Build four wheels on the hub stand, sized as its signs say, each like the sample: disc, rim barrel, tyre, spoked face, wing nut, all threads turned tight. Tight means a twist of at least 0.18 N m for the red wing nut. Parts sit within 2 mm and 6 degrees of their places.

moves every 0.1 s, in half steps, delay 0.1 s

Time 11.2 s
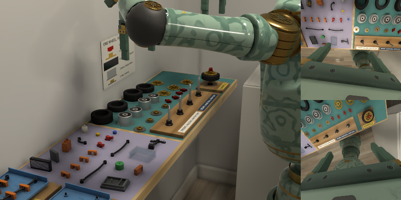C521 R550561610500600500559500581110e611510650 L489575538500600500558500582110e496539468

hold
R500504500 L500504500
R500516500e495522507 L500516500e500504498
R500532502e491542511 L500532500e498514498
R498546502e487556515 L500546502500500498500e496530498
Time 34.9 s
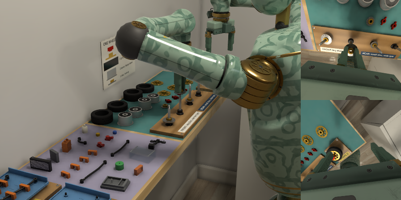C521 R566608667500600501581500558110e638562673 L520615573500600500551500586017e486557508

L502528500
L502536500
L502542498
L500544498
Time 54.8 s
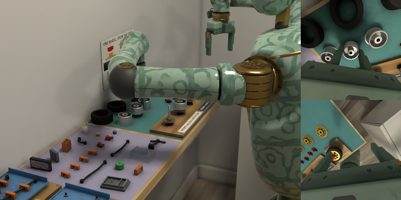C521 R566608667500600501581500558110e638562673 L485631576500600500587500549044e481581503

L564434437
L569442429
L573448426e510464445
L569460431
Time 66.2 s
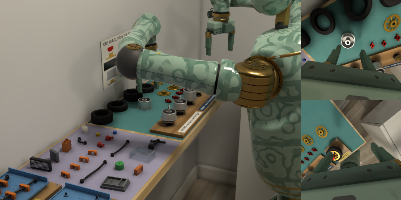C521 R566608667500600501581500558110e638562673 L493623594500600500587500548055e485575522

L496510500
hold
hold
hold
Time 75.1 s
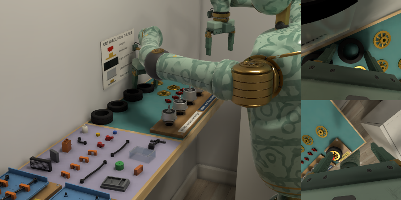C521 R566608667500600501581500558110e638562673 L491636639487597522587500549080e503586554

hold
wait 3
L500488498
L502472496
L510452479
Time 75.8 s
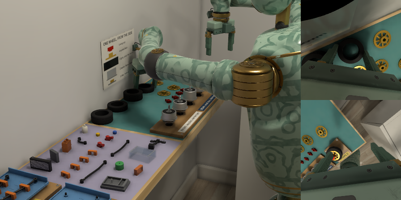C521 R566608667500600501581500558110e638562673 L491635639487597522587500549071e503586554

L518438460
L528440437
L536448416500500500500
L542464403
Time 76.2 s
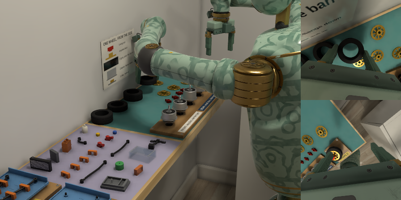C521 R566608667500600500581500558110e638562673 L494624632487596523587500549071e497580547

L544474399
L544480399
L544482399
L544482399498500500500
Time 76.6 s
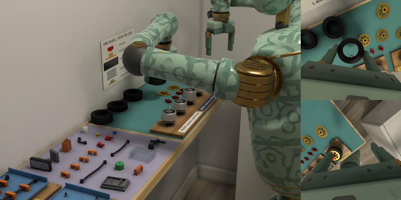C521 R566608667500600500581500558110e638562673 L503619612487596524587500549071e488574530

L546482399
L546484399
L544484401e491478433
L541486405
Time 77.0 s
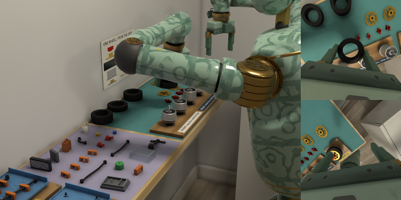C521 R566608667500600500581500558110e638562673 L512615592487596523587500549071e484568515

L538490416
L528496437
L518500460
hold
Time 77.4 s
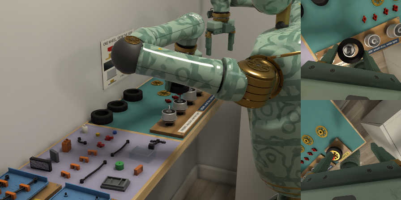C521 R566608667500600501581500558110e638562673 L519613575487596523587500549071e484565503

L503500494
hold
hold
L502504500
L502512502
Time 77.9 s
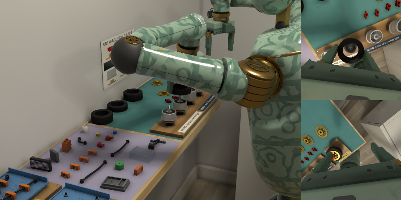C521 R566608667500600501581500558110e638562673 L520613572488597523587500549071e484564501

L502518502
L502522500
L500528500
L500532500
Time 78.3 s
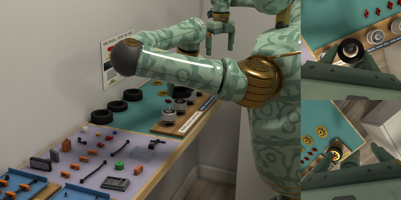C521 R566608667500600501581500558110e638562673 L521617573488597522587500549071e483566502

L502534498
L502534498
L500526500
L500516500
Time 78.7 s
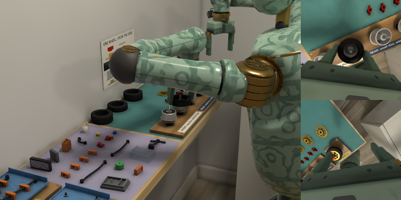C521 R566608667500600501581500558110e638562673 L521624573488597523587500549071e482571503

hold
hold
hold
L500500498500500502511
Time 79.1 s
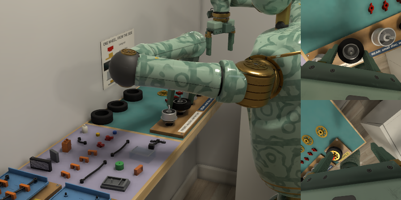C521 R566608667500600501581500558110e638562673 L521626573488597523587500549071e482573503

hold
L502498500500500500500
hold
L500492500
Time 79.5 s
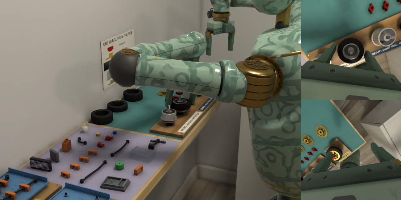C521 R566608667500600501581500558110e638562673 L521626573487597523587500549082e482573503

L500482500
L492464503500498500500e502482496
L479446508500496500500e503472490
L457444514500488500500e505472489
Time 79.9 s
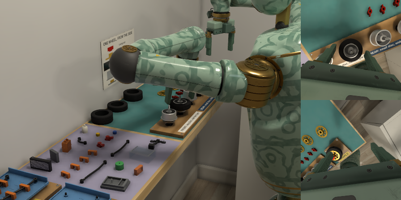C521 R566608667500600501581500558110e638562673 L519621573487597522587500550082e482571503

L434456525498478498500
L417476531498468498500
L405496536498460498500
L401510536496454498500
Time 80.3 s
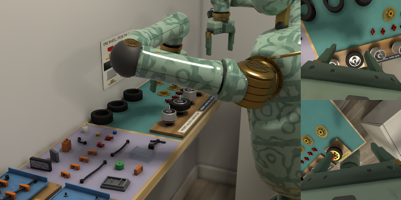C521 R566608667500600501581500558110e638562673 L502614580484597518574500567082e483566502

L401516536496452496500
L403520538498454496500
L403524536500456498500
L409528533500460498500
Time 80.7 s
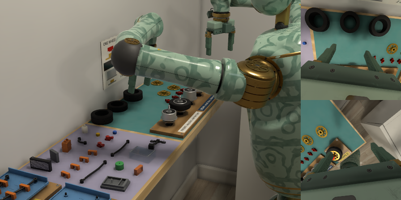C521 R566608667500600501581500558110e638562673 L484617586483598510551500586082e483567507

L417532533500468498500
L438532524500478500500
L463530514
L484520506500496502500
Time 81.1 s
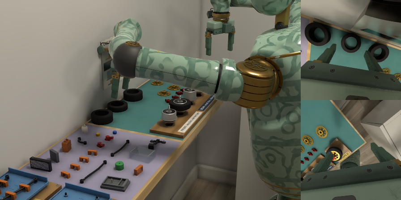C521 R566608667500600501581500558110e638562673 L468623592483598506533500594082e484571515

L496510502
hold
hold
hold
L500508500
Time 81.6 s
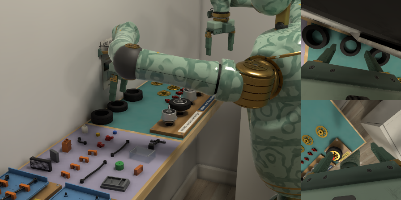C521 R566608667500600501581500558110e638562673 L467626592482598506532500595082e484573516

L498520500
L498536500
L500546498
L500538498e498530498
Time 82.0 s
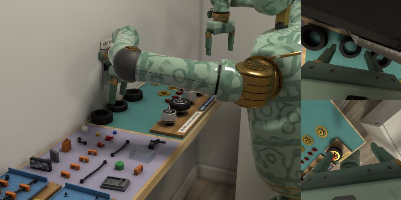C521 R566608667500600501581500558110e638562673 L467630593482598506532500595082e483575516

L500526500
L500512500
hold
hold
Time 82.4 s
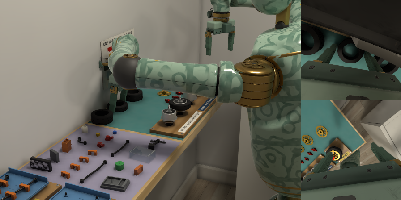C521 R566608667500600501581500558110e638562673 L467636593482598506532500595082e483580516

L502498500500500500480
hold
hold
hold
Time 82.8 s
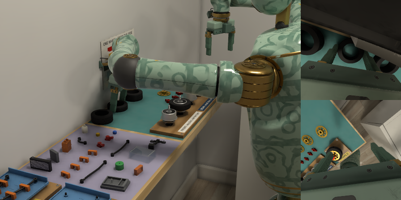C521 R566608667500600501581500558110e638562673 L467636593482598506533500595071e483580517

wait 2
L504490496
L511478489
L526462475500498500500
L542454460500494500500
L557452444500488500500
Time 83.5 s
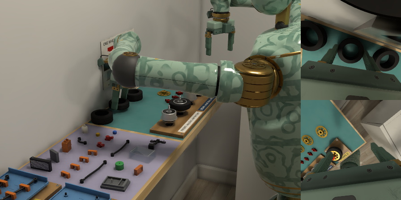C521 R566608667500600501581500558110e638562673 L469632590482598506532500595071e483577514

L566452435500482500500
L571454430500474500500
L573458430498468498500
L575458428498466498500
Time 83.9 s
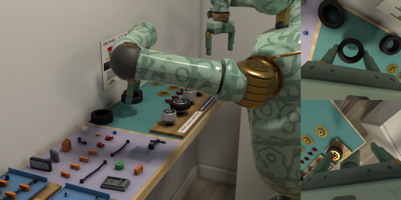C521 R566608667500600500581500558110e638562673 L482622578480598505520499598071e483567503

L575458428498466498500
L575460428498466498500
L573466430498468498500
L570476433498474500500
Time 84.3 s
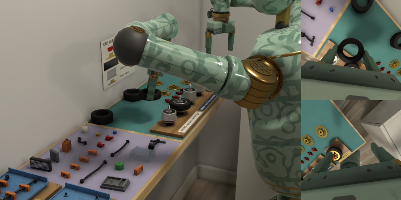C521 R566608667500600500581500558110e638562673 L497614564480598500496499600071e487555494

L562488441498480500500e523458470
L542504460500488498500e516476480
L522512478500494498500
L507510491
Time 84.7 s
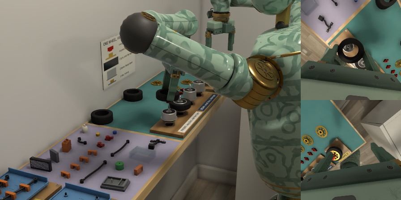C521 R566608667500600501581500558110e638562673 L509612552481598497481500598071e491547488

L504504498
hold
hold
L500506500
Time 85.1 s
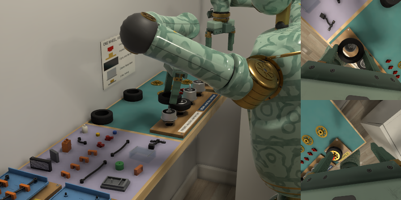C521 R566608667500600501581500558110e638562673 L510613551481598496480500598071e491548487

L498512500
L498518500
L500522500e498502504
L500530498e501498506
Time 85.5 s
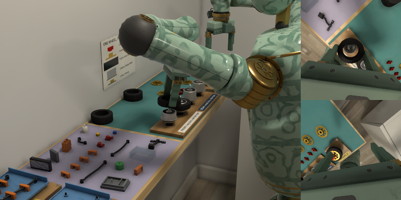C521 R566608667500600501581500558110e638562673 L510616551481598496480500598071e490549488

L500532500
L500534500
L502534500
L500526500
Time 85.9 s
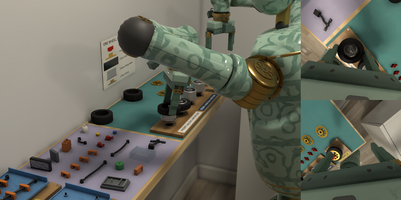C521 R566608667500600501581500558110e638562673 L510623551481598496481500598071e489550490

L500518500
hold
hold
hold
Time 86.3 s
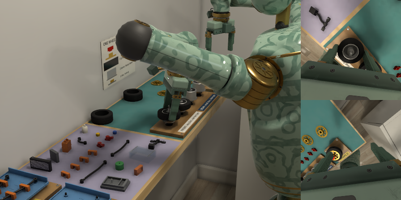C521 R566608667500600501581500558110e638562673 L510627551481598496481500598070e488553491

L502500500500500500512
hold
hold
hold
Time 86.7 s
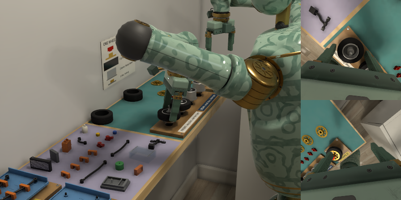C521 R566608667500600501581500558110e638562673 L510627551481598496481500598082e488553491

L500492498
L500480500
L492464503
L479446506500504500500
L457444510500512500500
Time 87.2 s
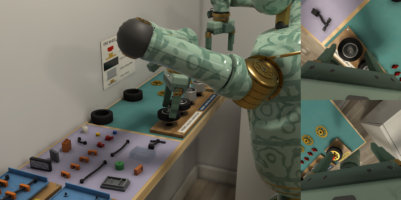C521 R566608667500600501581500558110e638562673 L509623552481598496481500598082e489551490

L434456519500520498500
L414478525500526496500
L404498528500534496500
L401510530502538496500
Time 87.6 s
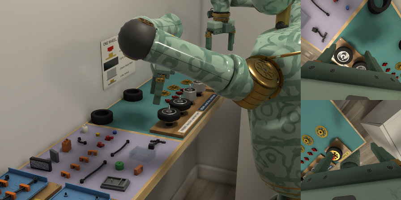C521 R566608667500600501581500558110e638562673 L497614555483598498493500600082e490552485

L401516530502540498500
L400520528500540498500
L400524528500540498500
L404528528500534498500
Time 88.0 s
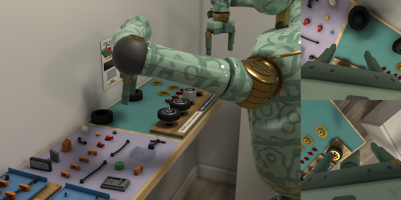C521 R566608667500600501581500558110e638562673 L476617561486599503521500598082e486561486

L416532525500526498500
L436532519500518500500
L463528512500510502500
L484520506
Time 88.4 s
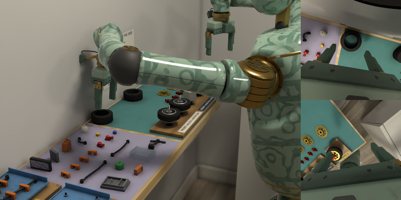C521 R566608667500600501581500558110e638562673 L458623566490599504540500591082e483569493

L496510502
hold
hold
hold
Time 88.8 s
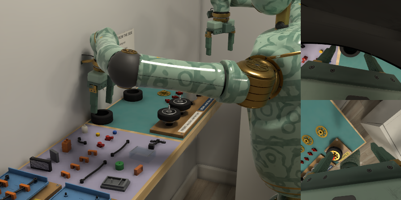C521 R566608667500600501581500558110e638562673 L456626567488599505542501591082e483571494

L500506500502500500500
L500516500
L500532500
L498540498
L500534498
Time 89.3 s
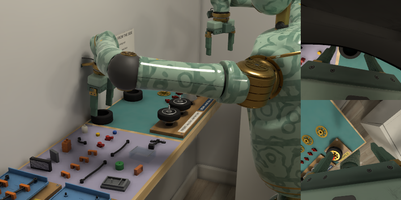C521 R566608667500600501581500558110e638562673 L456629567489599506542500591082e482573493

L500522498
L502510500500500500500
hold
hold
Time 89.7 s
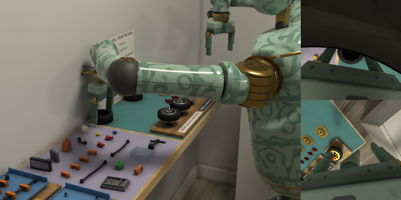C521 R566608667500600501581500558110e638562673 L456635567489599506542500591082e482575493

L500498500500500500480
hold
hold
hold
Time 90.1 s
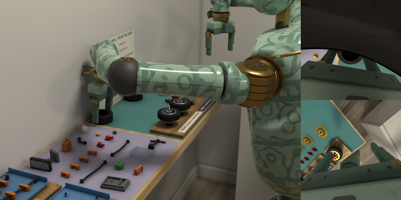C521 R566608667500600501581500558110e638562673 L456635567489599505542500591071e482575494

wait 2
L508488501
L517476504
L539462512500502500500
L567454521500506500500
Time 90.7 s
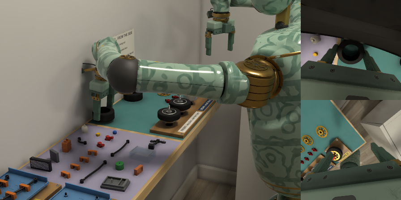C521 R566608667500600501581500558110e638562673 L458632568489599505542500591071e482574494

L587452529500514500500
L598456534500522500500
L602460536500530500500
L604462538500534500500
